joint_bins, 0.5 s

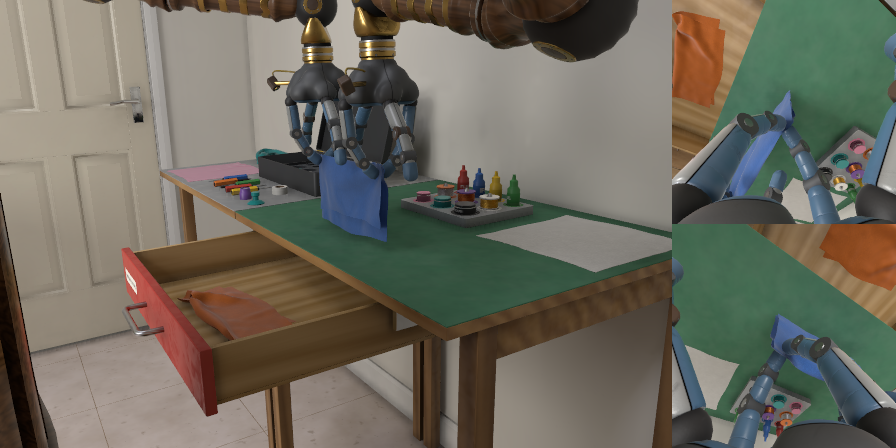R joints 2 66 -78 90 65 -101 15, 583 190 963, 0 0 -100, 37 93 0, 195, tips 0 -139 160, 10 0 178, 0 139 161, -9 0 178. L joints 69 86 -102 111 82 -80 -68, 610 395 962, 0 0 -100, 37 93 0, 195, tips 0 139 160, 10 0 178, 0 -138 162, -9 0 178. Torso joints 384. Base. Camera -70 -560 1134, 58 78 -26, 80 -60 -3

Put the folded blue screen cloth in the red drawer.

128 128 128 128 128 128 128 255 128 128 128 128 128 128 128 128 128 128 128 128 128 128 128 128 128 128 128 255 128 128 128 128 128 128 128 128 128 128 128 128 128 128 128 128
